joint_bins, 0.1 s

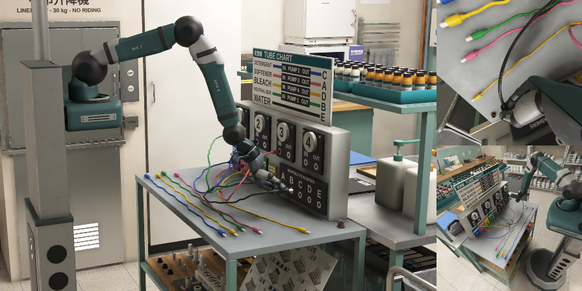R joints 29 64 98 -21 -136, 590 -332 121, 53 -77 -35, 21 52 -83, 2, tips 15 36 124, 15 62 125, 7 45 62. Torso joints 880. Camera -388 -2023 707, 40 89 -22, 91 -41 0

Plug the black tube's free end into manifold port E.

126 138 113 135 129 0 128 129 128 129 127 128 128 128 128 128
